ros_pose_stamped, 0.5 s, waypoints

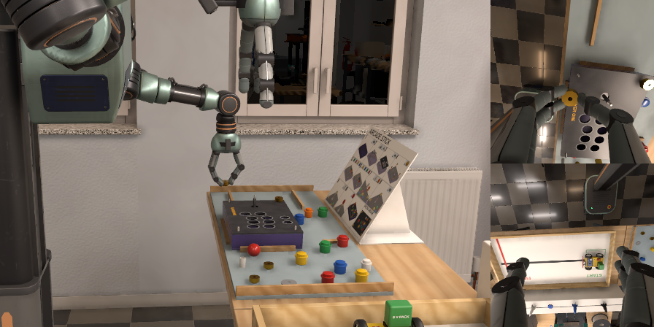R 312 -402 537, 1 0 -100, 0 100 0, 126, tips 0 -75 146, 12 74 147, -12 74 147. L 368 602 138, 1 0 -100, 100 8 1, 14, tips 0 15 145, 12 -15 146, -12 -16 146. Base. Camera 180 -1310 649, 12 96 -23, 99 -12 2
right_pose: {position: {x: 0.3123, y: -0.4024, z: 0.5370}, orientation: {x: -0.001, y: 1.000, z: 0.001, w: 0.005}}
right_gripper: {position: 0.1261}
right_thumb: {thumb_x: 0.0000, thumb_y: -0.0749, thumb_z: 0.1456}
right_index: {index_x: 0.0115, index_y: 0.0736, index_z: 0.1467}
right_middle: {middle_x: -0.0115, middle_y: 0.0736, middle_z: 0.1467}
left_pose: {position: {x: 0.3677, y: 0.6021, z: 0.1375}, orientation: {x: 0.680, y: 0.733, z: 0.006, w: 0.005}}
left_gripper: {position: 0.0138}
left_thumb: {thumb_x: 0.0000, thumb_y: 0.0150, thumb_z: 0.1450}
left_index: {index_x: 0.0115, index_y: -0.0153, index_z: 0.1464}
left_middle: {middle_x: -0.0115, middle_y: -0.0165, middle_z: 0.1462}
base: {forward: 0.0000, left: 0.0000, turn_left: 0.000}

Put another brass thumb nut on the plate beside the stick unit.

right_pose: {position: {x: 0.3320, y: -0.3968, z: 0.5350}, orientation: {x: 0.000, y: 1.000, z: -0.001, w: -0.001}}
left_pose: {position: {x: 0.3814, y: 0.6056, z: 0.1307}, orientation: {x: 0.680, y: 0.733, z: 0.000, w: -0.001}}
left_gripper: {position: 0.0000}
left_thumb: {thumb_x: 0.0000, thumb_y: 0.0004, thumb_z: 0.1386}
left_index: {index_x: 0.0115, index_y: -0.0031, index_z: 0.1414}
left_middle: {middle_x: -0.0115, middle_y: -0.0043, middle_z: 0.1420}
base: {forward: 0.0041, left: 0.0010, turn_left: -0.002}
